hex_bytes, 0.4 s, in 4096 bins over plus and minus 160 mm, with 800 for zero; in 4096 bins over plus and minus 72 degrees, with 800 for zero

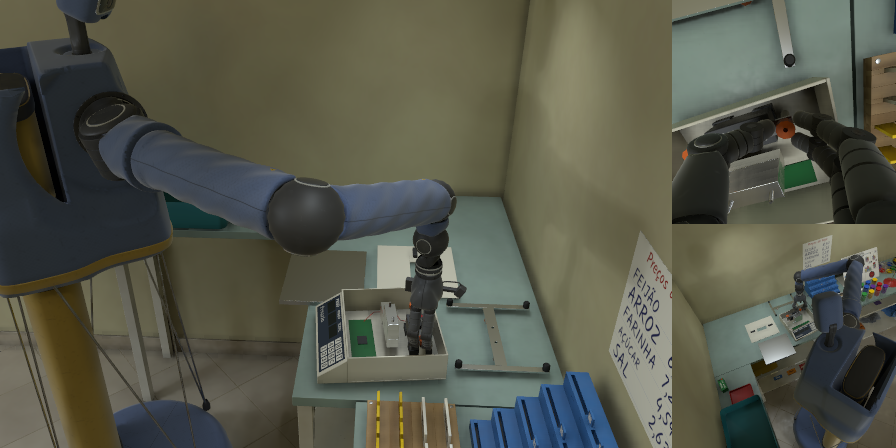R 199 962 1169, 0 100 0, -33 0 -94, 21, tips 0 -23 176, 15 20 177, -15 20 178. Base. Camera 1048, 0 49 87, 100 1 0

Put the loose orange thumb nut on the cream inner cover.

8018028067FF7FD828D828007FC80E80081680D80080C800800800800
